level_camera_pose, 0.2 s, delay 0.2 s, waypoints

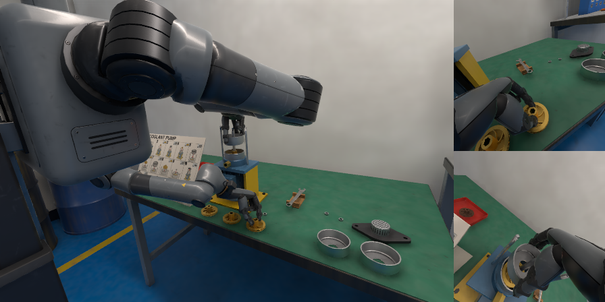R 10 181 844, 0 100 -1, 57 0 82, 79, tips 16 -1 125, 28 94 125, 6 94 125, -14 42 57. L 60 428 638, 29 92 -28, -69 0 -72, 6, tips 17 -31 123, 25 -61 125, 6 -45 63, -14 -43 56. Base. Camera 456, -2 27 96, 100 8 0
R503545461500600499557500582079t500500500i500500500m500500500r500500500 L515607409529592472431500428006t500500500i500500500m500500500r500500500 B500500500

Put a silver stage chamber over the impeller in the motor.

R503553461501600499556500583065t500509501i500496501m500494500r500499501 L515607409529592473432500427000t502488497i499513495
